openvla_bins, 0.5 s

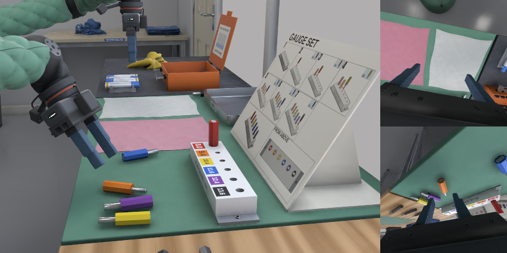R -159 53 772, 55 83 11, 26 -29 92, 44. L -170 -213 1247, 0 95 31, -10 -31 95, 110. Base. Camera 362, 0 -95 -31

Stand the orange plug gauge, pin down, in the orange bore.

133 140 131 130 128 127 103 128 128 128 128 128 128 255 128 128 128
